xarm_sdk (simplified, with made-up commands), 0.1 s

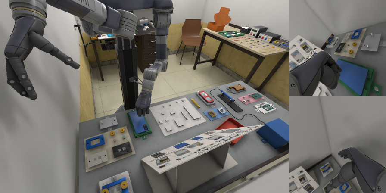R 613 -332 471, 38 43 -82, 58 -80 -15, 96, tips 15 -12 123, 21 106 124, 4 106 125, -13 107 122, -28 104 102. L 475 -78 68, 15 -12 -98, -78 60 -19, 0, tips 21 -44 80, 18 -47 124, 6 -44 74, -10 -40 66, -22 -39 60. Base. Camera 933 -218 654, -69 25 -68, 34 94 1
right.set_servo_cartesian([613.4, -332.3, 470.7, -169.6, -33.7, 30.4])
right.set_gripper_position(850)
right.move_thumb(14.9, -12.0, 123.1)
right.move_index(21.1, 105.7, 124.2)
right.move_middle(3.9, 106.3, 125.3)
right.move_ring(-12.5, 106.7, 121.6)
right.move_little(-28.1, 104.4, 102.2)
left.set_servo_cartesian([475.1, -78.2, 67.8, -169.0, 0.0, -127.5])
left.set_gripper_position(0)
left.move_thumb(21.4, -44.0, 80.2)
left.move_index(17.8, -46.6, 124.2)
left.move_middle(5.9, -43.6, 74.4)
left.move_ring(-9.9, -40.4, 66.4)
left.move_little(-22.5, -38.5, 59.6)
base.move(0.0, 0.0, 0.0)

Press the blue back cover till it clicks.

right.set_servo_cartesian([613.4, -332.1, 470.8, -169.6, -33.7, 30.4])
left.set_servo_cartesian([480.0, -83.1, 56.6, -163.2, 0.2, -134.5])
left.move_thumb(21.5, -44.2, 80.7)
left.move_index(17.6, -47.4, 124.8)
left.move_middle(5.8, -43.6, 74.3)
left.move_ring(-10.0, -39.9, 67.0)
left.move_little(-22.4, -38.3, 59.5)
base.move(0.1, 0.0, 0.0)
